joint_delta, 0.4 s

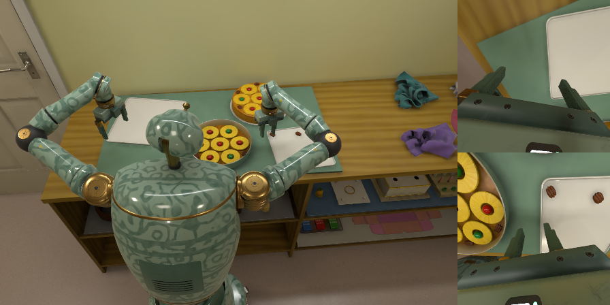R joints 118 61 -86 106 -127 127 -20, 523 -317 100, -2 -1 -100, 37 -93 0, 40. L joints 137 62 -96 111 -117 129 66, 486 307 167, 0 1 -100, 89 -46 0, 110. Torso joints 148. Base. Camera -464 -189 1078, 67 3 -75, 2 -100 -2

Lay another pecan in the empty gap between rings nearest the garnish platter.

R489517498418469499568500 B500500500
